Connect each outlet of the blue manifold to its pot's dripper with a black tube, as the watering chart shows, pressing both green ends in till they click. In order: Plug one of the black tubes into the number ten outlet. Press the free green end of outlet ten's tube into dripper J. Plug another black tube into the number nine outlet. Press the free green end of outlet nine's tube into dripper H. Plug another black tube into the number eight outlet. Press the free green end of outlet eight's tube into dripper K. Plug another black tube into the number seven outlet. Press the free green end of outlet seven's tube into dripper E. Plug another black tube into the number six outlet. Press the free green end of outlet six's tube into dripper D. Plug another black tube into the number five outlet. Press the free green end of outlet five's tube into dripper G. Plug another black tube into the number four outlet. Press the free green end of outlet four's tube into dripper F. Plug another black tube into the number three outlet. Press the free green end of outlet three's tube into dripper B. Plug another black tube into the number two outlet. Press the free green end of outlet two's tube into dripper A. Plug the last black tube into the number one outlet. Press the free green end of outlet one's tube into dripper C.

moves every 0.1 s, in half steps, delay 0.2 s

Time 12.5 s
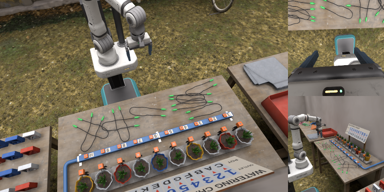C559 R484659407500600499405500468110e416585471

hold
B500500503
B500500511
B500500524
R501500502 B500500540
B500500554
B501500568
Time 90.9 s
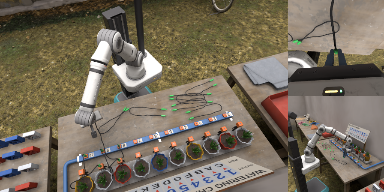C559 R411709328490597521411500455012e448622399

R487468392450510478500
R488476389449510479500
R489480388447510480500
R488488387448510482500
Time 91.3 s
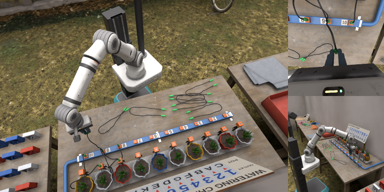C559 R409702308505599490408500461012e443625398

R490494386448510482500
R495504386448510482500
R497512391451510483500
R501518411458510488500
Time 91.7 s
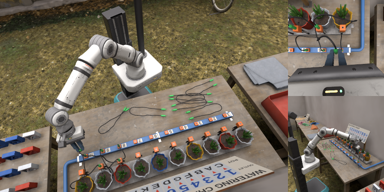C559 R407699284516587453406500467012e438630393

R504520437469508492500
R504514469482504496500
hold
hold
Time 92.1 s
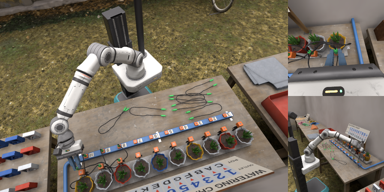C559 R408702267520570431404500472012e436635388

hold
hold
hold
R500502500
hold
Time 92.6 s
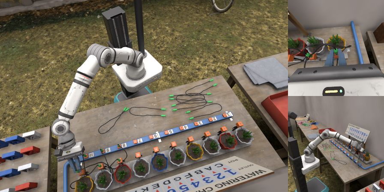C559 R408703267520569430404500472012e436635388

hold
hold
R500510500496500497500
R500518500492500497500
R497518499
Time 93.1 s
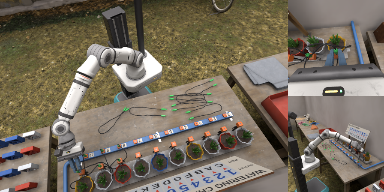C559 R408703266520568430404500472012e435635388

R500514500
R500514500
R500520500503500501500
R500530500505500502500
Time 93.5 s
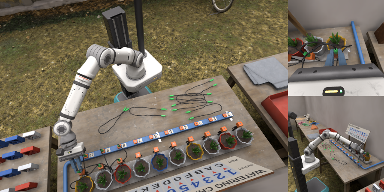C559 R408707266521566427404500472012e435636387

R500536500507500501500
R499534498510500502500
R500524500510500502500
R500524500507500501500
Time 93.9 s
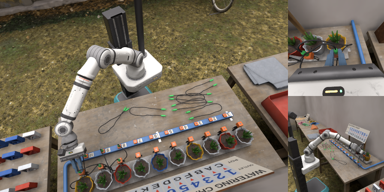C559 R408709266520566428404499472012e435637386

R500522500502500499500
R500514500499500498500
R498506501
R498504501
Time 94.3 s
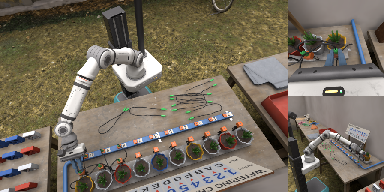C559 R408709266520566427404499472012e435637387

hold
hold
R500500500500500500500
hold
hold
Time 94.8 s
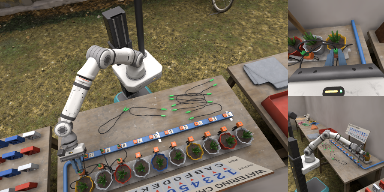C559 R408709266521566428404500472012e435637387

hold
R500500500500500500512
hold
hold
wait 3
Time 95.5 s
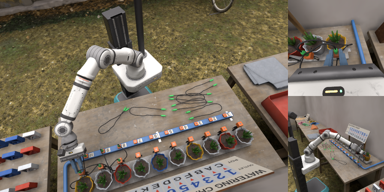C559 R408709266521566428404500472024e435637387

R498498510
R496494531501502502500
R496486558505506502500
R509482583513514502500
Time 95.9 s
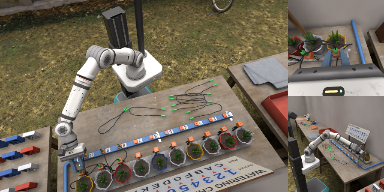C559 R408709268521566428404500473024e435634389

R524482594520524503500
R538482591524528503500
R545486578526528502500
R548492565526528502500
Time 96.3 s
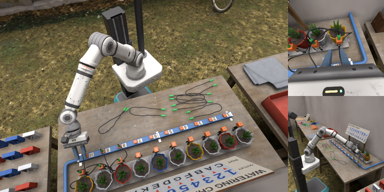C559 R410705286510573433401500486024e444621403

R551494559527528500500
R555496557526528498500
R560496559528530497500
R571498562531534495500
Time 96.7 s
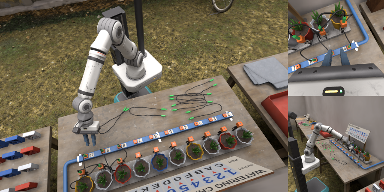C559 R423703302496586449400501509024e454614412

R581498564532538492500
R587500563533540490500
R591502563534542487500
R597506560535542484500
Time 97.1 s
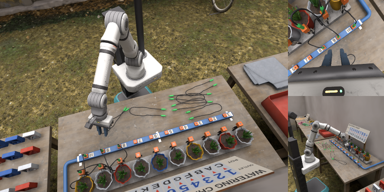C559 R439702316490595472407501536024e461611417

R599508557533542481500
R601510556531542477500
R603514555529542474500
R604518552527542470500
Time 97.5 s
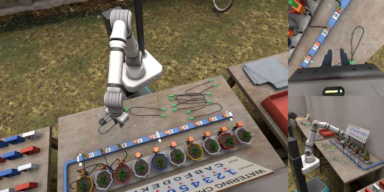C559 R458704327496600494421500561024e466611417

R605520549525544469500
R604522548522544468500
R604526548519542468500
R602532544517542464500
